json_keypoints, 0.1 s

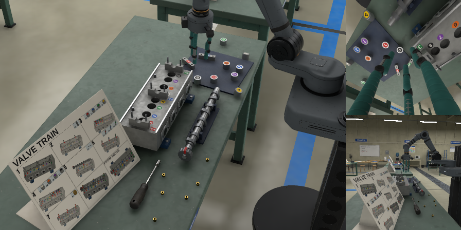R 557 -93 163, 1 0 -100, 5 100 0, 52. Base. Camera 61 1521 1320, 26 -70 -66, -94 -35 1
{"arm": {"points": [556.0, -93.5, 282.6, 555.7, -129.6, 162.5, 559.3, -57.4, 162.6]}, "base": [0.0, 0.0, 0.000]}

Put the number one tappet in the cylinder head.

{"arm": {"points": [525.9, -121.1, 250.6, 528.1, -157.4, 130.7, 524.6, -85.3, 130.5]}}
